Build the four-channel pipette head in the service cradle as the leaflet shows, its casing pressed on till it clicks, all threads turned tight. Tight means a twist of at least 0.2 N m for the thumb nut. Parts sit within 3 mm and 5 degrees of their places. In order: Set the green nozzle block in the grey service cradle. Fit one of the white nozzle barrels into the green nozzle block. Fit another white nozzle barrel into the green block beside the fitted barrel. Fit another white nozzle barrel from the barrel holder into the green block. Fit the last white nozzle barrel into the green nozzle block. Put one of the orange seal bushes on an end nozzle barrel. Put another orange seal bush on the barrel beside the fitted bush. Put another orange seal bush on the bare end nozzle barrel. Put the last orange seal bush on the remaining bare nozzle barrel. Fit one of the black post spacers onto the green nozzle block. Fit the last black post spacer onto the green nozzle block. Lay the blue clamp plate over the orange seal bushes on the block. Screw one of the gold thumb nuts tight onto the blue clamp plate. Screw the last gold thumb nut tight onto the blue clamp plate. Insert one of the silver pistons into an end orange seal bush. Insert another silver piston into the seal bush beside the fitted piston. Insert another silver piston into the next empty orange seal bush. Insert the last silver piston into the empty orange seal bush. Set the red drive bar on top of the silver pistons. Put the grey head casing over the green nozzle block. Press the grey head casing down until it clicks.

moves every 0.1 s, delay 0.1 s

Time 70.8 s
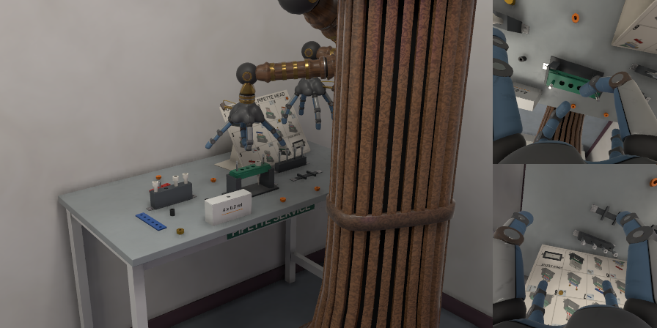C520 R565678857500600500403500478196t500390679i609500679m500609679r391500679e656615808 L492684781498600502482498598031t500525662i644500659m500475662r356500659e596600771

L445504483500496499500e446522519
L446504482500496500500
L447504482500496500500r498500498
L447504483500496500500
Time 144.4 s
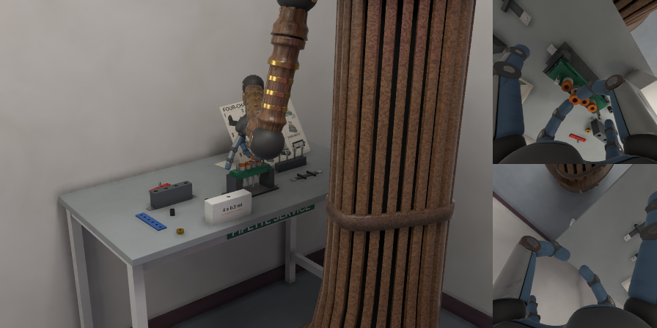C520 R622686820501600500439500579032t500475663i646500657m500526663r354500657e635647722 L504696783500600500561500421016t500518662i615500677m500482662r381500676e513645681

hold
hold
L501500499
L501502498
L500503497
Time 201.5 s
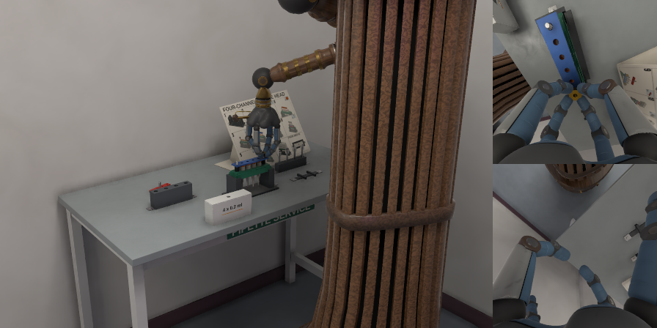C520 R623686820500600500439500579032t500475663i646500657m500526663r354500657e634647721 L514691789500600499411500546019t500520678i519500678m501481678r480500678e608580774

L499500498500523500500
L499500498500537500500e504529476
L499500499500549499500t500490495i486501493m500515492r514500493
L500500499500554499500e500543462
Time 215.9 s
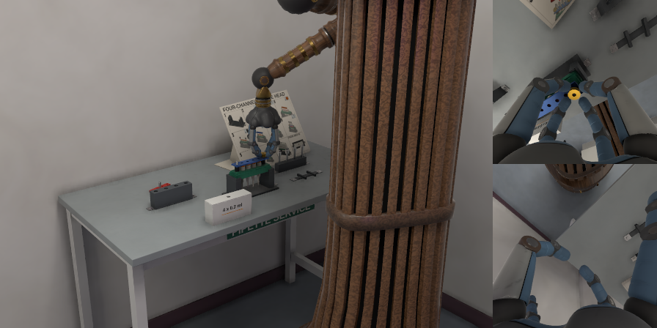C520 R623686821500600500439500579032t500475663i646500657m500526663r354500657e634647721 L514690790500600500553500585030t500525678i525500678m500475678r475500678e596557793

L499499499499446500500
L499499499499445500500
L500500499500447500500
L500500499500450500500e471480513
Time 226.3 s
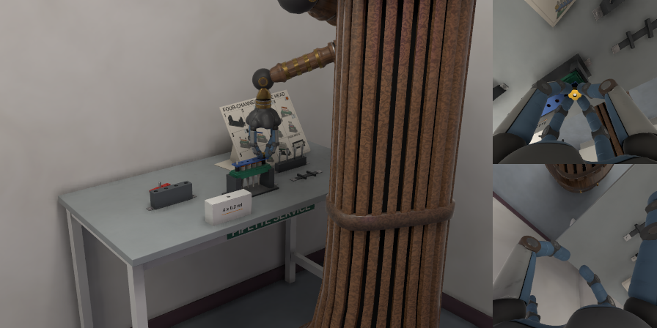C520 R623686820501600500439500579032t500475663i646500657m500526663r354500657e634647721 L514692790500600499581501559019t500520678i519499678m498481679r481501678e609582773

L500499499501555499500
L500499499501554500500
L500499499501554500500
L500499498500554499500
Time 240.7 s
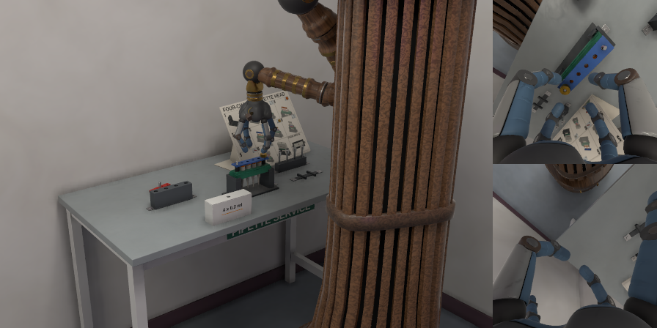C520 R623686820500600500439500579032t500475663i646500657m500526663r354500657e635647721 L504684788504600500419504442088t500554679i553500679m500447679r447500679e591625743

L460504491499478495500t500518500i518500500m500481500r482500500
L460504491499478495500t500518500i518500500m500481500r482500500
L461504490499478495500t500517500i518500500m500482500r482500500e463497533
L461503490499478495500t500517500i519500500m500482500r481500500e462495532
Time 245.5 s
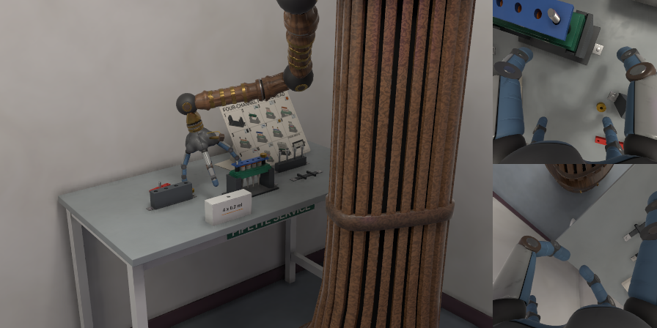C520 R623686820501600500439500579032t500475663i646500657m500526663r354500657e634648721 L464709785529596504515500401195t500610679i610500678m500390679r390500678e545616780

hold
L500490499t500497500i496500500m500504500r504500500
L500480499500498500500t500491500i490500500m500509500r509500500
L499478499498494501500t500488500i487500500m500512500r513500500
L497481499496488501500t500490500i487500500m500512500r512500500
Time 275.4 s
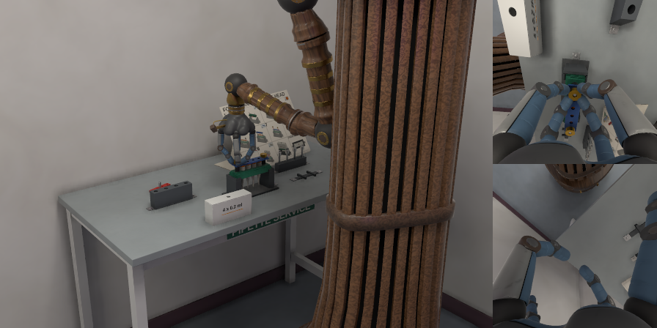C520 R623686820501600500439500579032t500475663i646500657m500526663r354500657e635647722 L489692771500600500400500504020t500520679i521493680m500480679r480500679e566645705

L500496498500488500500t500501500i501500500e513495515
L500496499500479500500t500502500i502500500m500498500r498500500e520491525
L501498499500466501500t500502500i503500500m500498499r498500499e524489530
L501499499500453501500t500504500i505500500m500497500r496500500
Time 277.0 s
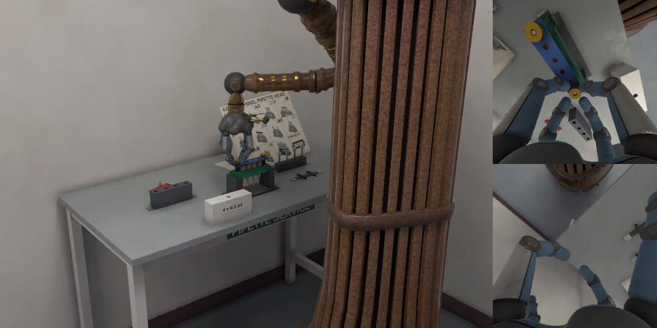C520 R623686820501600500439500579032t500475663i646500657m500526663r354500657e634647721 L489691771500600500588500452031t500525679i526500679m500475679r475500679e591606768

L501499499500448500500
L500499500500447500500
L500499499500446500500
L500499499499446500500
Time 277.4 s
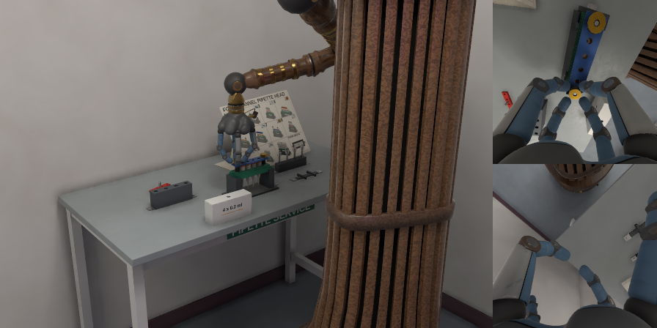C520 R623686821501600500439500579032t500475663i646500657m500526663r354500657e634647721 L489691771500600501595500530031t500525679i526500679m500475679r475500679e586588786

L500499499499446500500
L500499499500446500500
L500499499500446501500
L500499499499446500500
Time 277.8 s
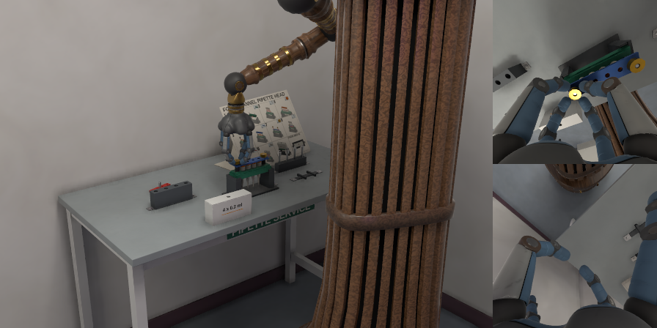C520 R623686820501600500439500579032t500475663i646500657m500526663r354500657e634647721 L489691771500600501543500590031t500525679i526500679m500475679r475500679e575570800

L501499499500446500500
L501500499500446500500
L500500499500446500500
L500499499500446500500
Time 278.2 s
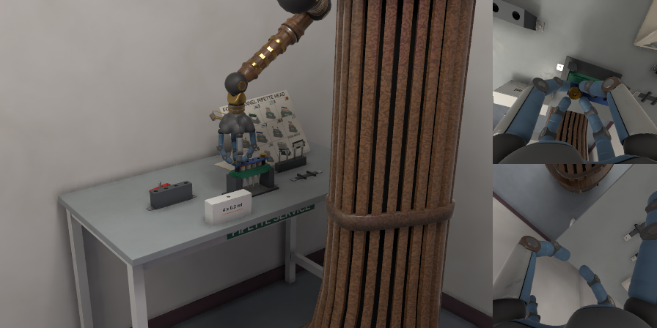C520 R623686820500600500439500579032t500475663i646500657m500526663r354500657e634647721 L489691771499600501463499593031t500525679i526500679m500475679r475500679e558553809

L500499499500446499500
L501500499500449499500e471480505
L500500500500453500500e493494501
L502500499499469500500e500499500
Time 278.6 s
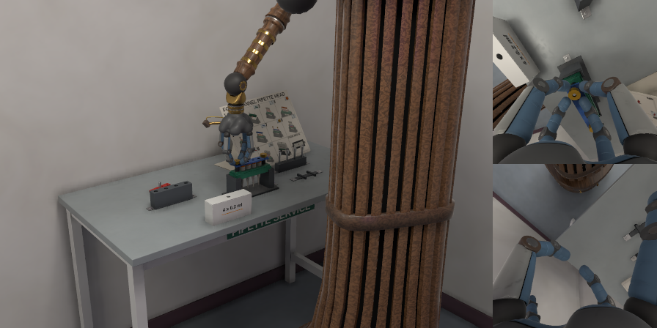C520 R622686820501600500439500579032t500475663i646500657m500526663r354500657e634647721 L488691771499600501409499540031t500525679i526500679m500475679r475500679e545544812

L502499499500488500500
hold
hold
L500501499t500498500i498500500m500501500r502500500e504505499
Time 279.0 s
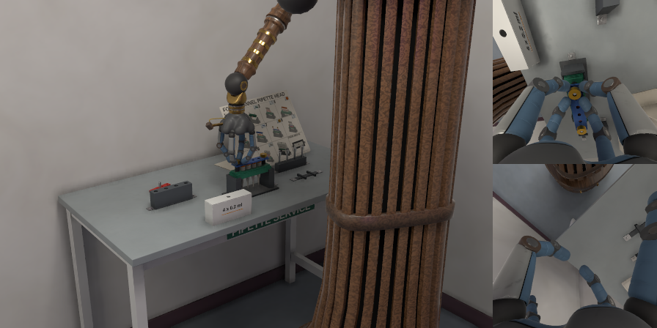C520 R623686820501600500439500579032t500475663i646500657m500526663r354500657e634647721 L489691771499600500405499530031t500525679i526500679m500475679r475500679e545544812

L500502499500502500500t500495500i494500500m500504500r505500500e509507499
L501501499500503500500t500495500r505500500e509506499
L501500499500506500500t500495500i494500500m500505500r506500500e507505499
L500499499500514500500t500499500i499500499m500505500r506500500
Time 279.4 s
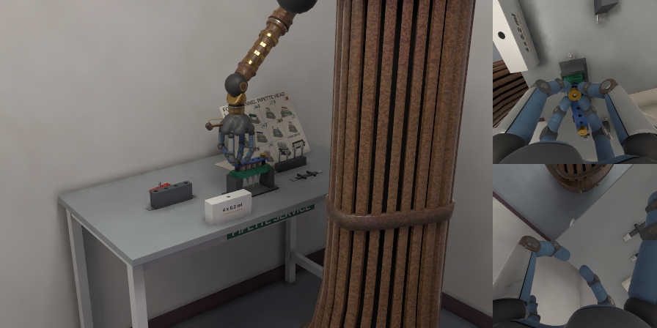C520 R623686820501600500439500579032t500475663i646500657m500526663r354500657e634647721 L489691771499600500406499535023t500521679i522499680m500478679r479500680e549547811

L500500499500525500500t500497498i495501497m500503498r504499498
L500500499500538500500t500494496i489501494m500509494r509499494
L500500498500549500500t500490495i484501492m501514492r513498492
L500500498500554500500t500491495m501514492r514499492
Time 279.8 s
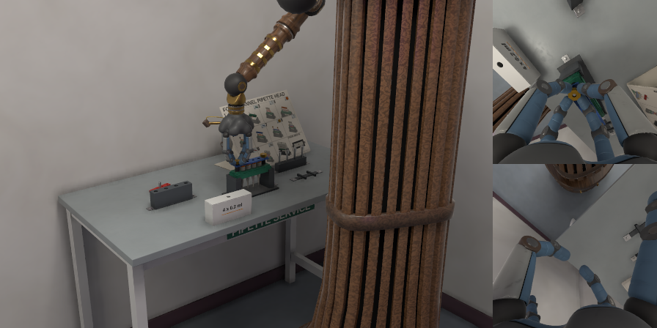C520 R623686820501600500439500579032t500475663i646500657m500526663r354500657e634647721 L489692771500600500438500578019t500519678i520499678m499480678r481501679e562557807

L500499499500554501500r514498492
L500499499501554501500m502513493
L500499498501554500500t500492496
L500499498500554500500
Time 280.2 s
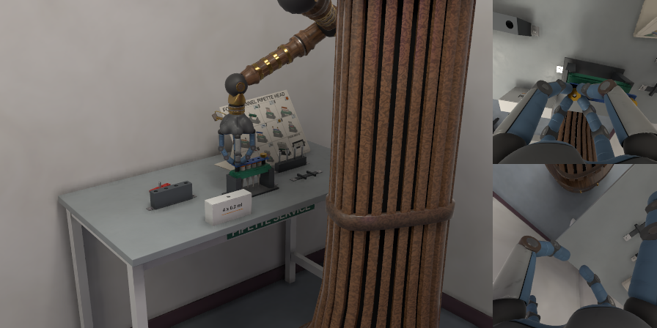C520 R623686820501600500439500579032t500475663i646500657m500526663r354500657e634647721 L489692771500600500515500599019t500518678i519499678m499480678r481501678e579575797

L500499499500554500500
L499499499500554500500
L499499499500554500500e519545460
L499499499501554500500
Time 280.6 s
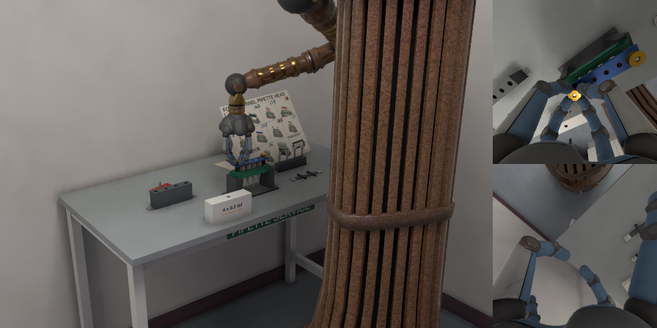C520 R623686820501600500439500579032t500475663i646500657m500526663r354500657e634647721 L489692771499600499583501556019t500518678i519499678m499480678r481501678e589594780

L500499498501555499500
L499499498500555500500
L499499499500554500500
L499499499500554500500
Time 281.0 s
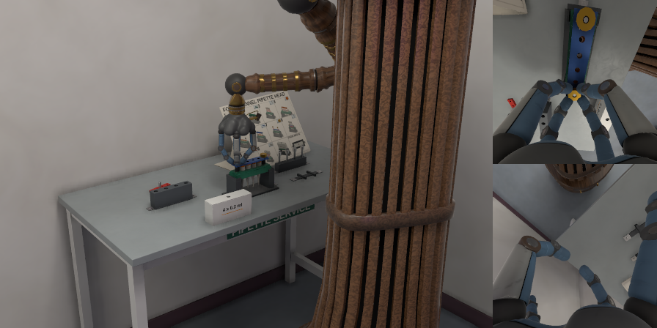C520 R623686820501600500439500579032t500475663i646500657m500526663r354500657e634647721 L489692771499600500597501477019t500519678i519499678m499480678r481501678e592613760

L500499499501554499500
L500499499501554499500m503513493r514497492e487537450
L499499499500554500500
L499499499500554500500
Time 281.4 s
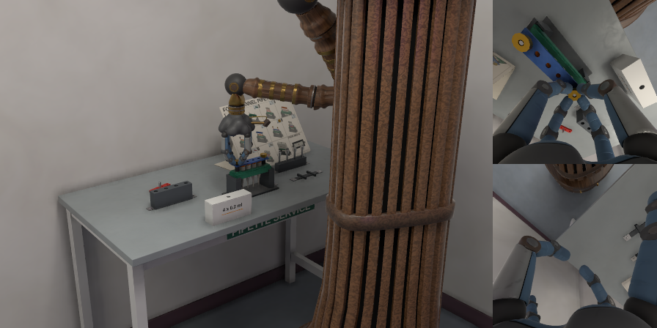C520 R623686820501600500439500579032t500475663i646500657m500526663r354500657e634647721 L489692771499600500549500413019t500519678i519499678m500480678r481501678e588628739

L500499499500554500500
L500499499500554500500
L500499499500554499500e474522460
L500499499500554499500
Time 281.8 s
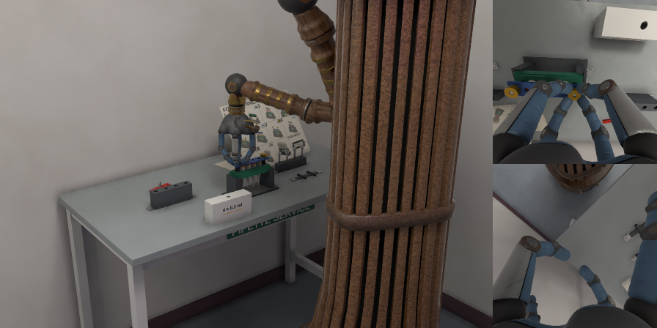C520 R623686820501600500439500579032t500475663i646500657m500526663r354500657e635647722 L489692771499600500470499405019t500518678i519499678m500480678r481500678e578639720

L500499499501554500500
L500499499501554500500
L500498499500554500500e478510476
L500498499500552500500
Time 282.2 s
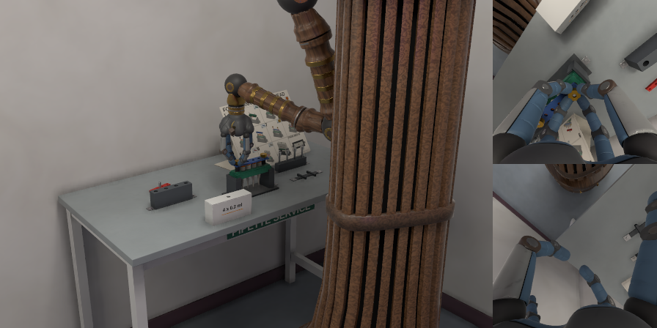C520 R623686820501600500439500579032t500475663i646500657m500526663r354500657e635647722 L489692771499600500410500457019t500518678i520499679m500480678r481500678e569643708

L500498499500548500500
L500499499500533500500t500494497i488506494m503511494r511497494
L500499499500514500500t500495497i489510495m503510495r510496495
Lt500493497i488513494m502511495r511496494
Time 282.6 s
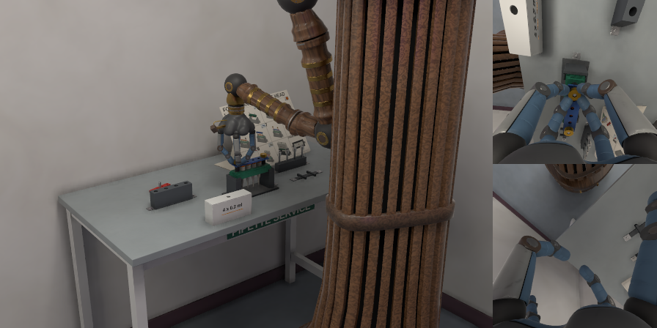C520 R623686820501600500439500579032t500475663i646500657m500526663r354500657e635647722 L489692771500600500400500505019t500519678i521493679m501480678r481500678e565645705

Lt500491496i486514493m502512494r513496493
Li485509492m501511494r512497493
L499498498501498500500t500496498i494504497m500505497r505499497e505498505
L500497498501496500500t500501500i500499500m500499500r500501500e507497508
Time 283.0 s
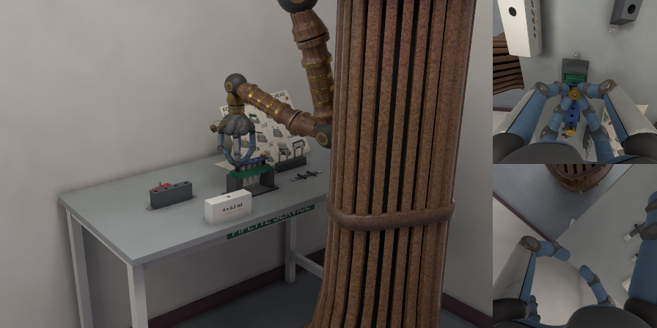C520 R623686820501600500439500579032t500475663i646500657m500526663r354500657e635647722 L489692771500600500400500504019t500520679i521493679m501481678r481499678e566645705

L500496498500489501500i501500500m500499500r499501500e512496514
L500496498500479501500t500502500i502500500m500499500r498501500e519492524
L500497499500465500500t500502499i503500499m500498499r498500499e523489531
L500498500500453500500t500504499i504500500m500497499r498500499
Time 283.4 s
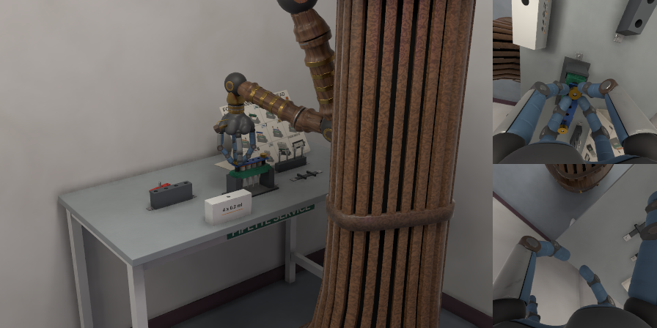C520 R623686820501600500439500579032t500475663i646500657m500526663r354500657e635647722 L489691771500600500404500473025t500522679i523493679m501478678r478499679e574641715

L501500500500447500500t500503500r498500499
L501500499500446501500i503501500
L501499499500446501500i501504500m499499501r498500501e523479539
L500499499500446500500i500505500
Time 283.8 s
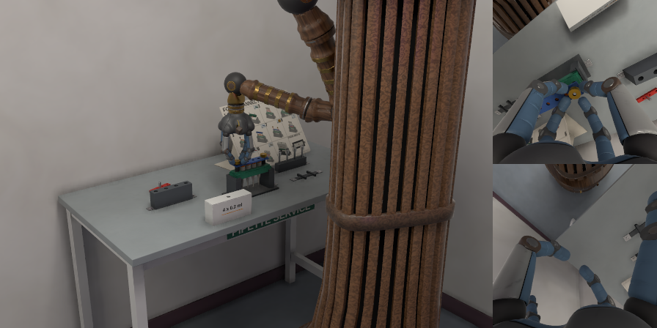C520 R623686820501600500439500579032t500475663i646500657m500526663r354500657e635647722 L489691771500600500454500411030t500525679i526494679m501475678r476499678e584633731

L500500499500446500500i500505500
L501500500500446500500
L501499500500446501500
L500499499499446501500i500501500
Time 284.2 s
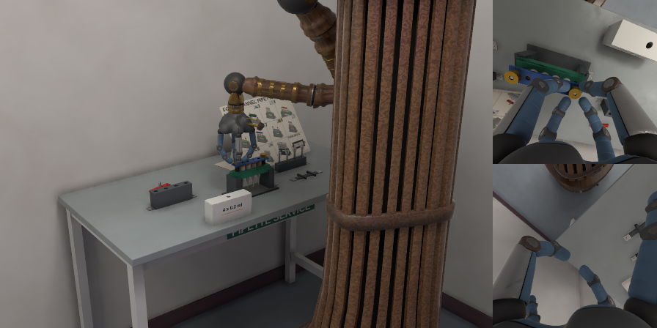C520 R623686820501600500439500579032t500475663i646500657m500526663r354500657e635647721 L489691771500600501534501406030t500525679i526499679m500475679r475499679e591620752

L500499498499449500500e504471536
L500499499500455500500
L500500499500457500500m500499500r500501500
L501500499500453500500
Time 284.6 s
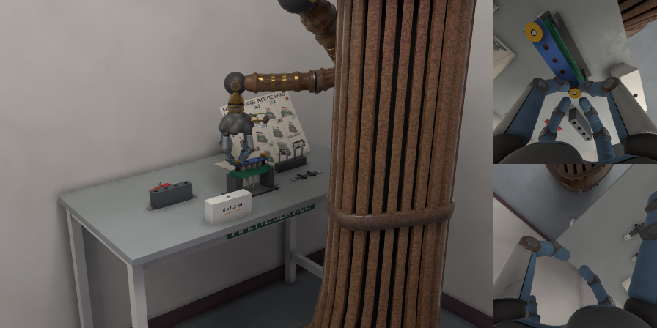C520 R623686820501600500439500579032t500475663i646500657m500526663r354500657e634647721 L489691771500600500588500452030t500525679i526500679m500475679r475500679e591607768

L501500499500448500500
L500499499500446501500
L500499499499446500500
L500499499500446500500
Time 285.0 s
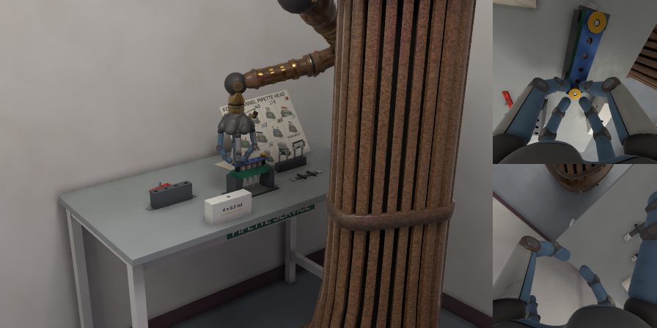C520 R623686821500600500439500579032t500475663i646500657m500526663r354500657e634647721 L489691771500600501596500530031t500525679i526500679m500474679r475500679e586588786

L500499499500446500500
L500499499500446500500
L500499499499446500500
L500499499499446500500
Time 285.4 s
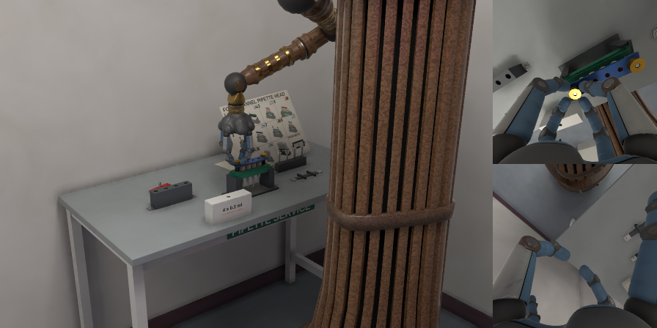C520 R623686820501600500439500579032t500475663i646500657m500526663r354500657e634647721 L489691771500600501543500590031t500525679i526500679m500474679r475500679e575570800

L501499499500446500500
L501499499500446500500
L500499499500446500500
L500499499500446500500
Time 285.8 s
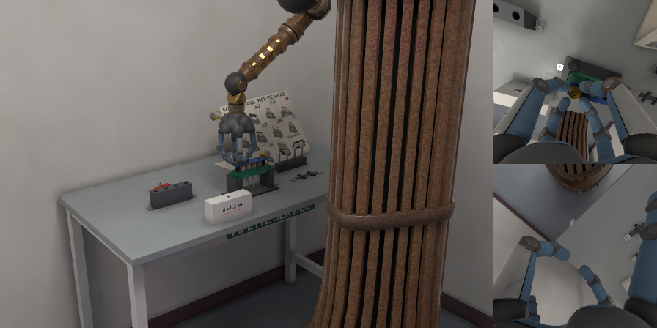C520 R623686820501600500439500579032t500475663i646500657m500526663r354500657e634647721 L489691771499600501463499593031t500525679i526500679m500474679r475500679e558553809

L500499499500446500500
L501499500500449499500e469478505
L501499500500453499500e491494501
L501501499500469500500e503502500
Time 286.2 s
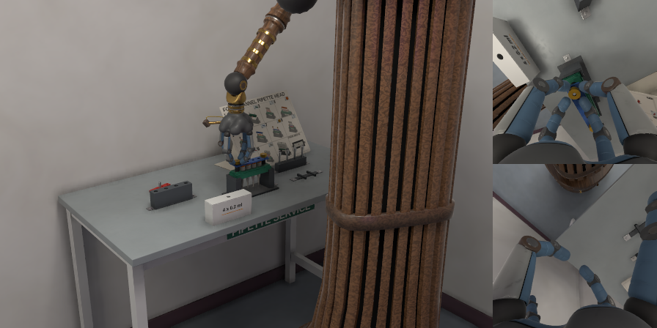C520 R622686820501600500439500579032t500475663i646500657m500526663r354500657e634647721 L488691771500600501409500541031t500525679i526500679m500474679r475500679e545543812

L501502499500488500500e506507499
hold
hold
hold
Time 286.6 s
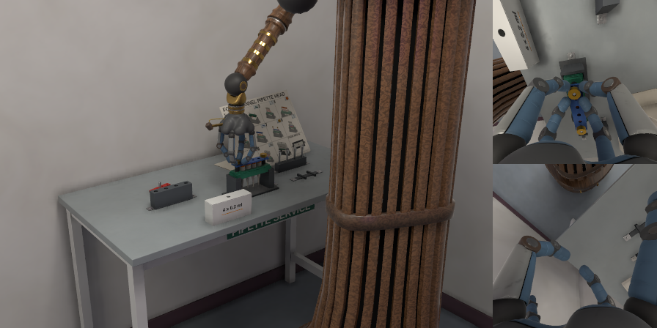C520 R623686820501600500439500579032t500475663i646500657m500526663r354500657e634647721 L489691771500600501405500530031t500525679i526500679m500474679r475500679e547545812

hold
Lt500498500i498500500m500501500r502500500e507505499
L501500498500501500500t500495500i495500500m500504500r505500500e512509498
L501500499500503500500t500495500i495500500e514509498
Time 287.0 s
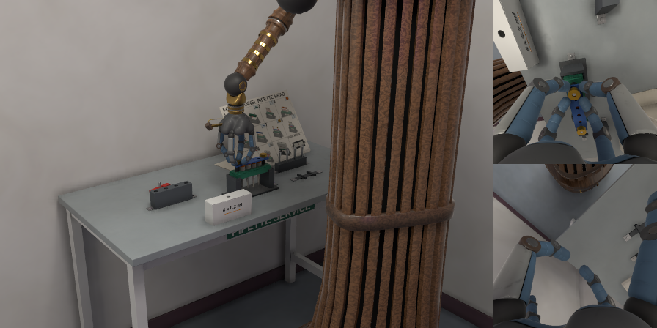C520 R623686820501600500439500579032t500475663i646500657m500526663r354500657e634647721 L489691771500600500405500531028t500523679i524500679m500475679r476500679e550547811

L501500499500506500500t500495500i494500500m500505500r505500500e518511497
L501500499500514500500i497500500m500505500r506500500e533526491
L500500499500524500500t500500499i500500499m500502500r501500499e540533487
L501500499500536500500t500492495i488501493m500510494r511499493
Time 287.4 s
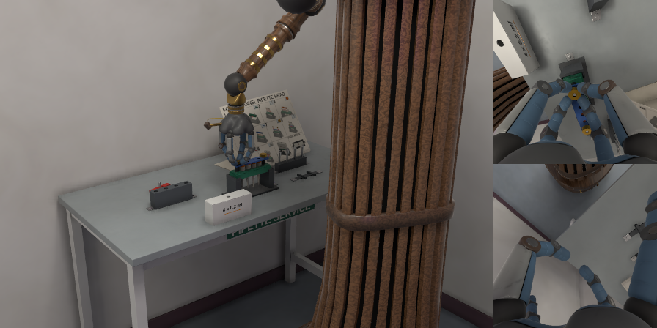C520 R623686820501600500439500579032t500475663i646500657m500526663r354500657e634647721 L489691771500600500414500550023t500520680i522499680m500478680r479501680e562557808

L501500499500545500500t500485491i477501486m500521487r522499486
L500500499501548501500t500479488i470500482m500528482r529499482
L500499499501548500500
L500499499500548500500r527501483
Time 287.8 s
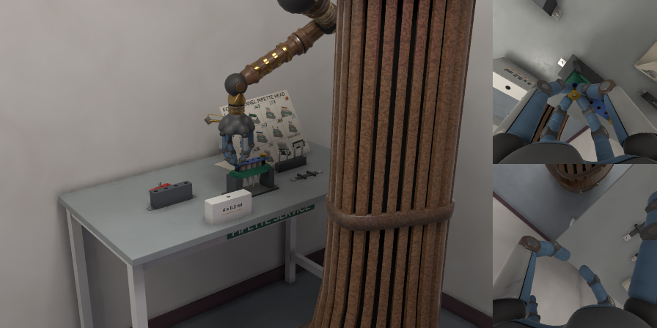C520 R623686820501600500439500579032t500475663i646500657m500526663r354500657e634647721 L489692771500600500467500594018t500518678i519500678m501480678r482500678e576572799

L500499498500549500500t500482489
L500499498501549500500e524541468
L500499499501548500500
L499499499500548500500
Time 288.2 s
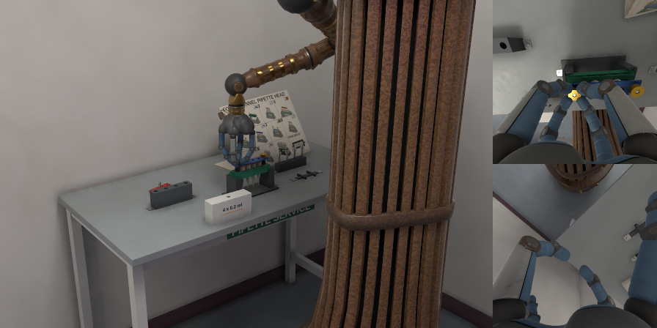C520 R623686820501600500439500579032t500475663i646500657m500526663r354500657e634647721 L489692771500600500539500592018t500518678i519500678m500480678r481500678e587590785

L499499499500548500500
L500499498501548500500
L499499498501548500500
L499499498500549500500e503539458
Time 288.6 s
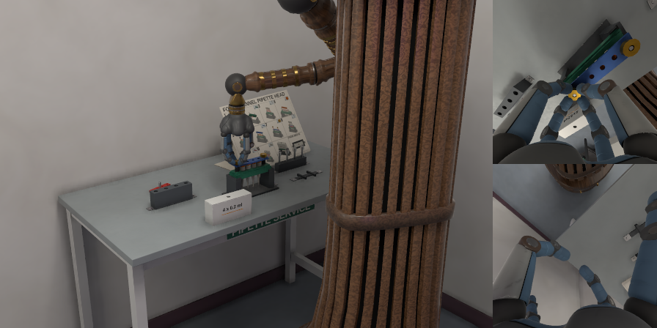C520 R623686820501600500439500579032t500475663i646500657m500526663r354500657e634647721 L489692771499600500590501543019t500518678i519499678m499480678r481501678e592606769

L499499499500548500500
L499499498500541500500i473503483m503527483r528498482e497524472
L499499498500534500500
L499499499500530500500i473508483m508527483r527492483
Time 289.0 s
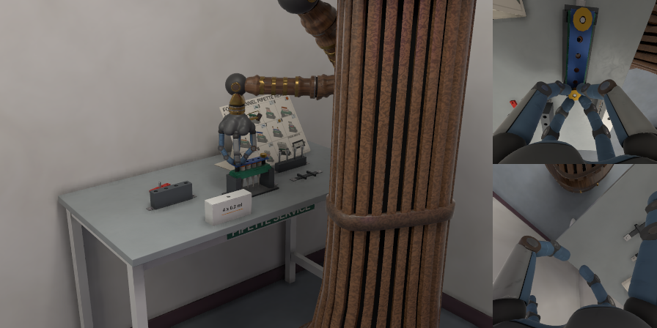C520 R623686820501600500439500579032t500475663i646500657m500526663r354500657e634647721 L489692771499600500598501481018t500518678i519495678m494480678r482507678e592617754

L499499499500530500500i473509483m510527483r526489483
L499499499500530499500t500482490i473510483m511526483r526487483
L499499499500530499500
L499499499501530500500i473512483m512526483r526485483
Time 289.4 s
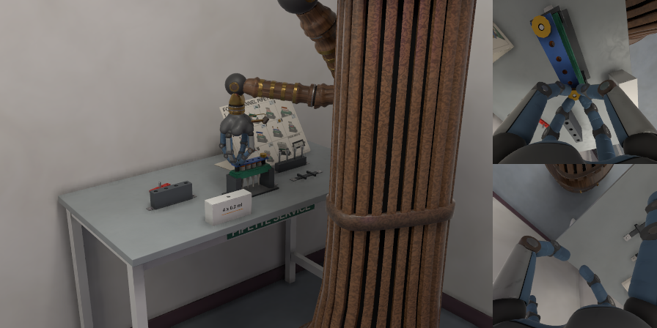C520 R623686820501600500439500579032t500475663i646500657m500526663r354500657e634647721 L489692771500600499580500440017t500518678i518495678m494481677r483507678e589626743

L499499499501530500500
L499499499500530500500i474513482m513526483r526485483e488518472
L499499499500530500500
L499499499500531500500t499482489i473515482m514526483r526484483
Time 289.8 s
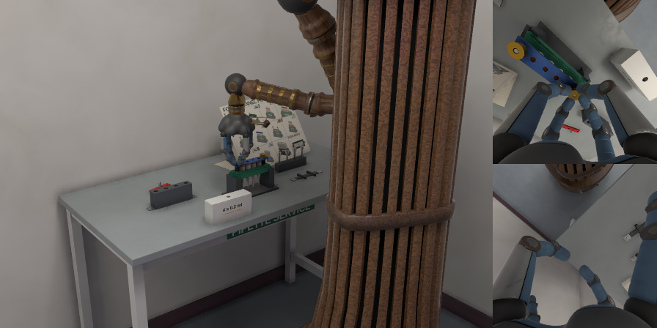C520 R623686820501600500439500579032t500475663i646500657m500526663r354500657e635647722 L489692771500600500547500412018t500518678i518495678m495481677r482505678e585633731

L499499499501530500500
L500499500501523500500t499481488i473517482m515526483r525483483
L501499500500515500500t499481489i471520481m516524484r523482485e498501499
L502499499500511500500e502498506
